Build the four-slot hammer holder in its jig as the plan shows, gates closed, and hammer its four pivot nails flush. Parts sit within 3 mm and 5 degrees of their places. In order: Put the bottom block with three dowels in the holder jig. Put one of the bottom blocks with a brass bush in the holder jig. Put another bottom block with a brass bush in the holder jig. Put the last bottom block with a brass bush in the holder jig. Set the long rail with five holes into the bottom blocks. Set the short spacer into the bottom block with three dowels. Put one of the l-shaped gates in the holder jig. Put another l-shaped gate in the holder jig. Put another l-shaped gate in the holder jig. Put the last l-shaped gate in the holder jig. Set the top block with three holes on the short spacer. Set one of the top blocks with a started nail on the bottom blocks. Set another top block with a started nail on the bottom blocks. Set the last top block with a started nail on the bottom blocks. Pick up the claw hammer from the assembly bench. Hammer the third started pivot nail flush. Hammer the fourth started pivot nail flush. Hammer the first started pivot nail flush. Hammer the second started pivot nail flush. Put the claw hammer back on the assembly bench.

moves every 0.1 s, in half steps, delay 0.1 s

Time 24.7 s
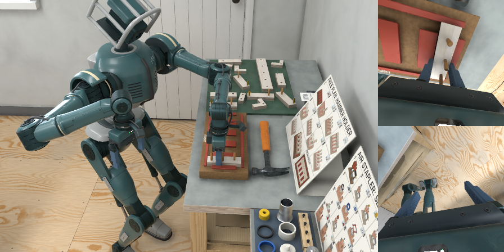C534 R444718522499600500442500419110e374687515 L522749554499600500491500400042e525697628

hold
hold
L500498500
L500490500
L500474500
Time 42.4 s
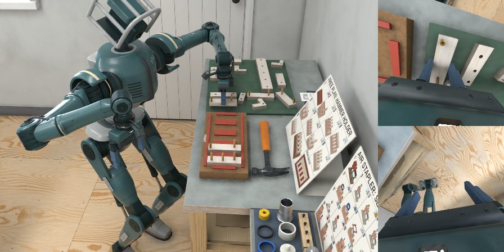C534 R444718522499600500442500419110e374687515 L532749663499600499506501600037e520694737

L499412476
L499428444
Re502500500 L499452414e573488412
L500472394500502500500e576488394
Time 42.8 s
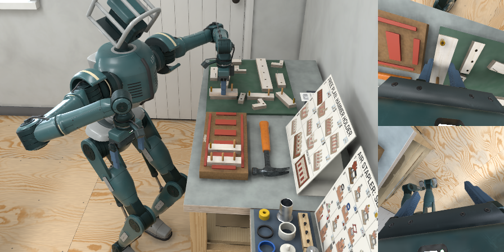C534 R444718522499600500442500419110e374687515 L532733655499600499506501600037e526693731

L500484390e566492388
L498494390500502498500e554494389
L498498390e542490389
L500500390498502498500
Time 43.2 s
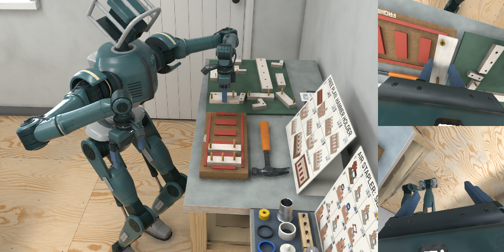C534 R444718522499600500442500419110e374687515 L531730632500600500508500600037e541691707

L500502390498502500500
L498506392498502500500
L498510392
L500522396500502500500
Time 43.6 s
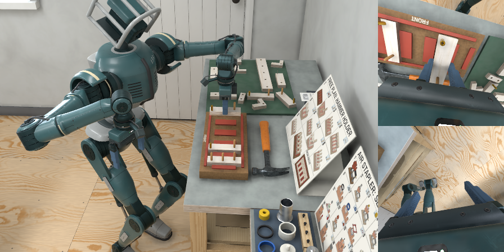C534 R444718522499600500442500419110e374687515 L531731606500600500509500600037e545690678

L501536406
L500552436498502498500
L500560470
L502552492
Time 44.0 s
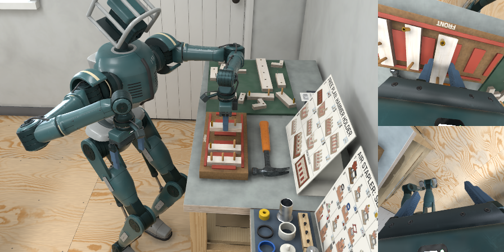C534 R444718522499600500442500419110e374687514 L531741592501600500510500599037e544694665

L502532498
L502514500
hold
hold
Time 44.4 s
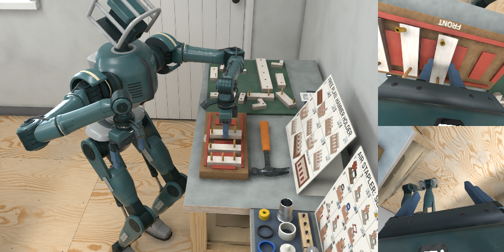C534 R444718522499600500442500419110e374687515 L531745592501600500510500599037e544696665

hold
L498502500
L496504500500498502500
L496506500
L498508500e500500500
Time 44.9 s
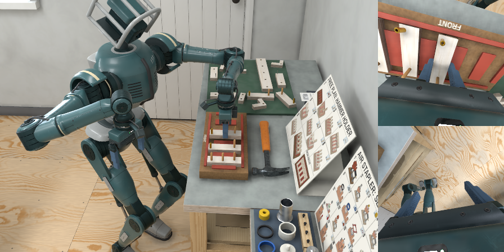C534 R444718522499600500442500419110e374687515 L531746592500600500509500600037e544697665

L500512500500498500500e500500500
L500512500e500500500
L500512500
L500510500
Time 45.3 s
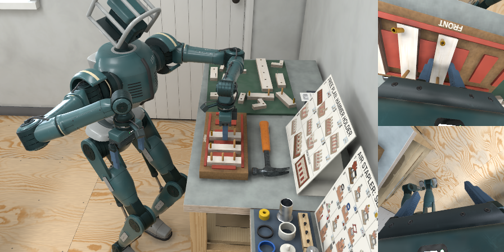C534 R444718522499600500442500419110e374687515 L530748592500600500508500600037e544697665

L500512500
L500512500
L500514500
L500500500
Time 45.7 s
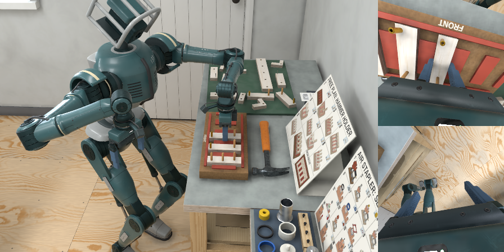C534 R444718522499600500442500419110e374687515 L530749592500600500508501600037e544698665

hold
hold
hold
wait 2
L500500500500500500512
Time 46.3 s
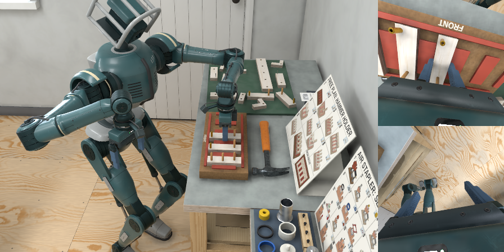C534 R444718522499600500442500419110e374687515 L530749592500600500508500600037e544698665

hold
hold
hold
hold
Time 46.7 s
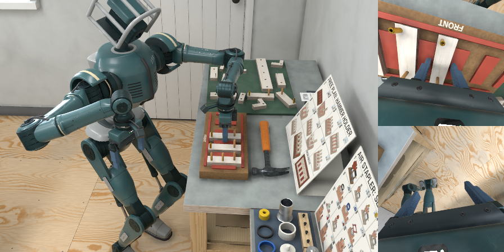C534 R444718522499600500442500419110e374687515 L530749592500600500508500600049e544698665

L500490500
L500478500
L500456500
L500440504
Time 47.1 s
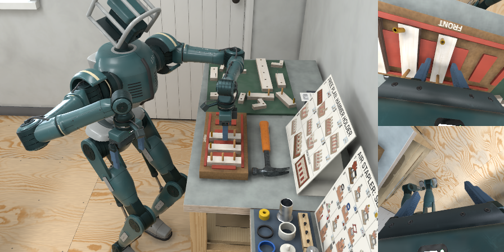C534 R444718522499600500442500419110e374687515 L530746592500600500508500600049e544697665

L507424520
L516424541
L530442568500502500500
L539466588e505484588
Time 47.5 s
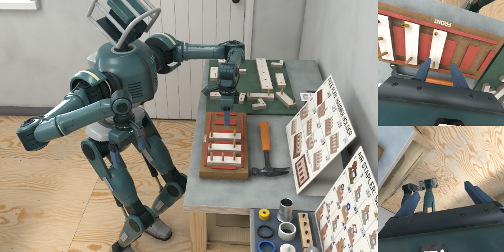C534 R444718522499600500442500419110e374687515 L533731597500600499509501600049e544691669

L544484600
L544492600502502500509
L544498600
L544500602
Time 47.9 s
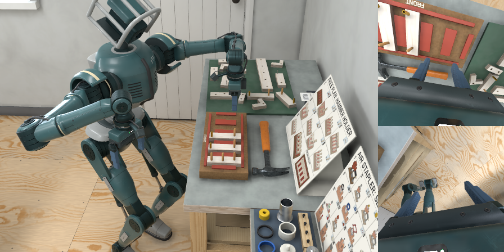C534 R444718522499600500442500419110e374687515 L543727621500600499510501599058e544690694

L544502602500502500500
L544502602
L544500602502502500500e465498582
L544500600
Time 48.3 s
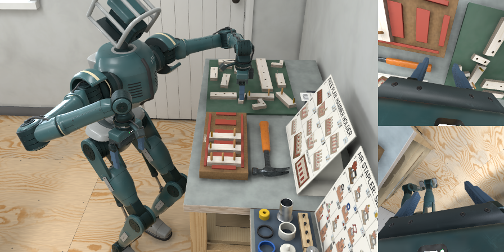C534 R444718522499600500442500419110e374687515 L552728640500600499511501599058e540691709

L544500600
L544502602502502500500
L544506602
L542514600
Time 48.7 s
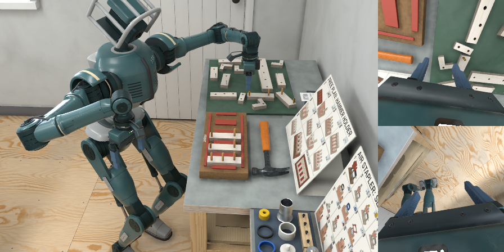C534 R444718522499600500442500419110e374687515 L561728661500600499513501599058e531692725

L541528594
L537540584500502500500
L528552563
L516556539
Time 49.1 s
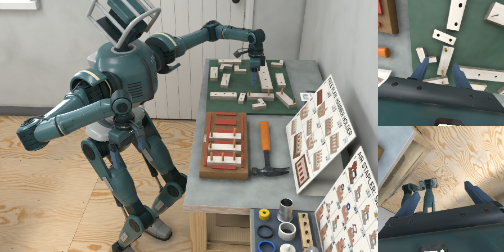C534 R444718522499600500442500419110e374687515 L569735680500600499513501599058e523693735

L507546518502500500500
L504530506
L500514498
L500506498
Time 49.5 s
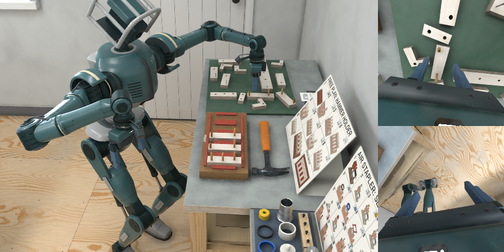C534 R444718522499600500442500419110e374687515 L571743683500600500513500599058e520694738

hold
hold
L500506500
L500514500
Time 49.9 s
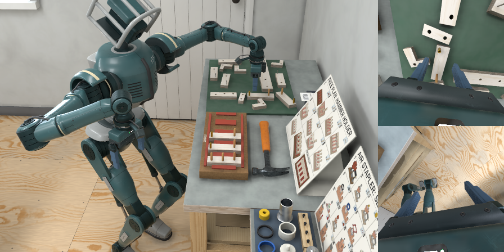C534 R444718522499600500442500419110e374687515 L571744683500600500513500599058e520694738

L500530502498498502500
L500540502
L500542502
L500538500
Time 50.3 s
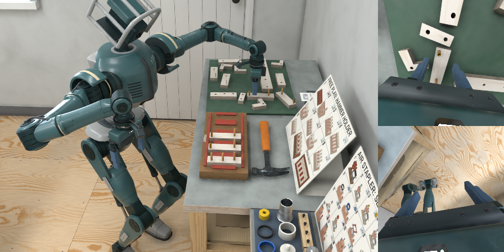C534 R444718522499600500442500419110e374687515 L571751684499600499512501599058e520694738

L500528500
L500520500
L500510500
hold
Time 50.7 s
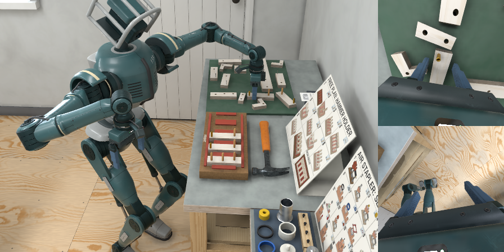C534 R444718522499600500442500419110e374687515 L571756684499600499512501599058e520695738

hold
L500500500500500500470
hold
hold
hold
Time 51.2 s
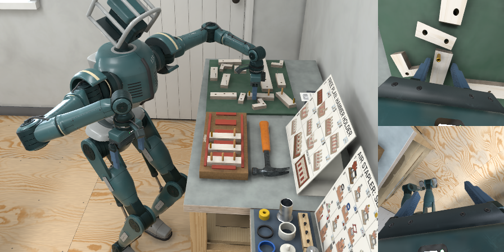C534 R444718522499600500442500419110e374687515 L571756684499600499512501599046e520695738

hold
hold
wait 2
L500490500
L500476500
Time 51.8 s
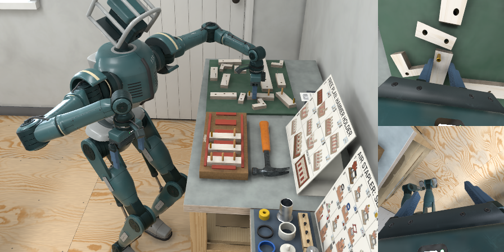C534 R444718522499600500442500419110e374687515 L571755684499600499512501599037e520695738

L500454500
L498434498
L493416490
L485410477500498500500
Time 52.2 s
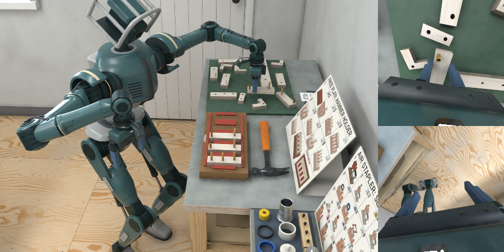C534 R444718522499600500442500419110e374687515 L570742683500600499512501599037e520694738

L469428450
L454452424
Re500500502 L443476409e534492466
L441486405500500500500
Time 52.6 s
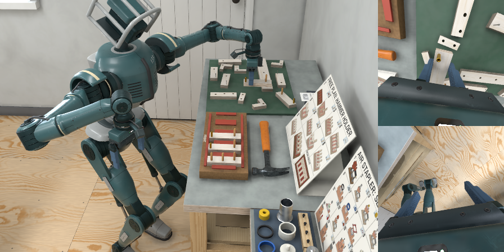C534 R444718522499600500442500419110e374687515 L563731671500600499512501599037e524693734

L441492405
L443500405
L441502405
L441500405500498500500
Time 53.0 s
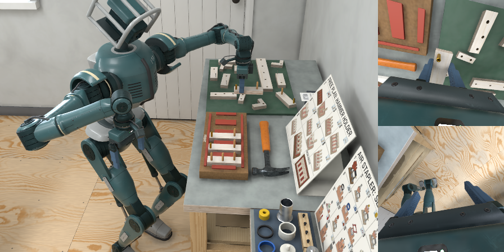C534 R444718522499600500442500419110e374687515 L550730651499600500512500599037e532692724

L441500405
L441500405e537490418
L441504405498500500500
L443508405
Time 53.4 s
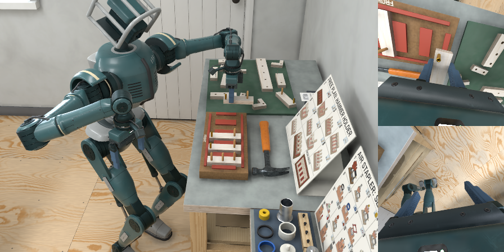C534 R444718522499600500442500419110e374687515 L537730631499600500511500599037e541691707

L445522409
L449534417
L465550444
L482560473
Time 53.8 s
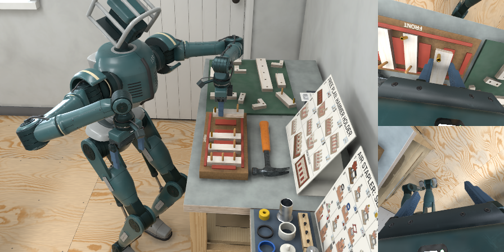C534 R444718522499600500442500419110e374686515 L525737612499600501511499599037e545693683

L496550492
L500530500
L500514500e500500504
hold
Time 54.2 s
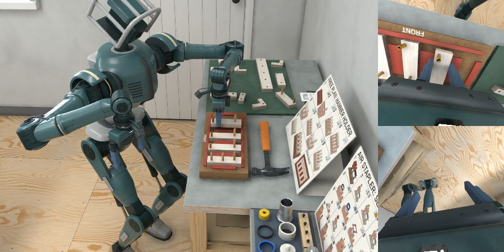C534 R444718522499600500442500419110e374686515 L525745612499600500511500599037e545697683

hold
hold
L498502502500498500500
L498504502
L498506500498498502500
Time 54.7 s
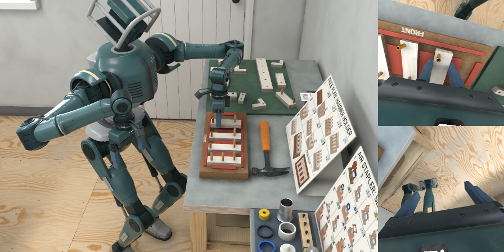C534 R444718522499600500442500419110e374687515 L525745612499600500510500600037e545696683

L498510500
L500512500
L500512500
L500510500
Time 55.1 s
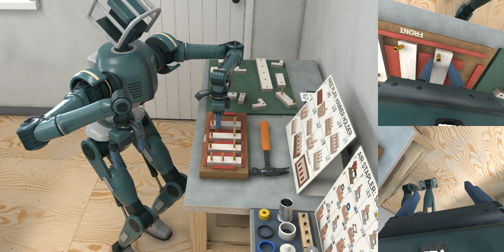C534 R444718522499600500442500419110e374687515 L524748612498600499509501600037e545698684

L500510500
L500510500
L500512500
L500516500
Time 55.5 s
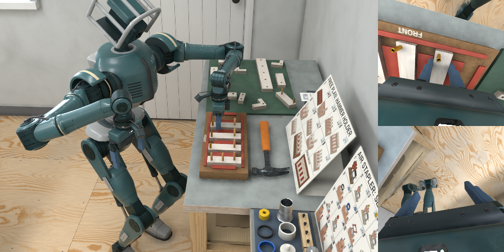C534 R444718522499600500442500419110e374686515 L524749612498600499509501600037e545698684

L500500500
hold
hold
hold
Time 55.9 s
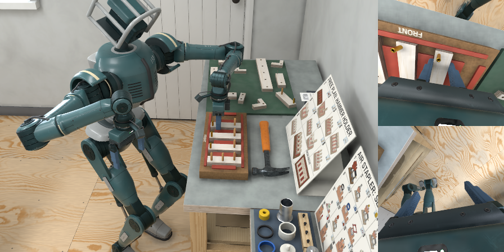C534 R444718522499600500442500419110e374687515 L524749612498600499509501600037e545699684

hold
hold
L500500500500500500512
hold
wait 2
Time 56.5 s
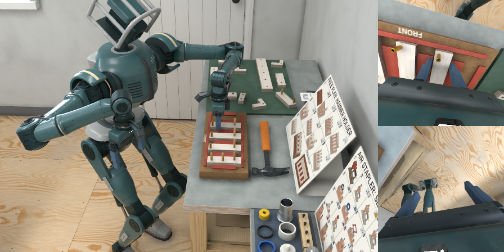C534 R444718522499600500442500419110e374687515 L524749612498600499509501600047e545698684

L500498500
L500488500
L500472500
L500450500
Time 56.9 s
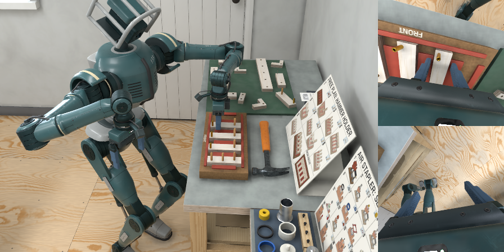C534 R444718522499600500442500419110e374687515 L524747612498600499509501600049e545698684

L504434504502496500500
L521422517502484500500
L542426534500470500500
L565450552500454500500
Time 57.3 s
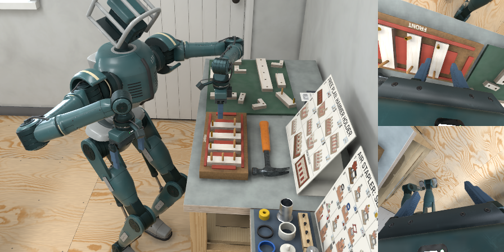C534 R444718522499600500442500419110e374687515 L529731615499600499498501600049e545691687

L580474564500444500500
L588488571502438500500e484490575
L588494569502438500509
L590496569502436500500
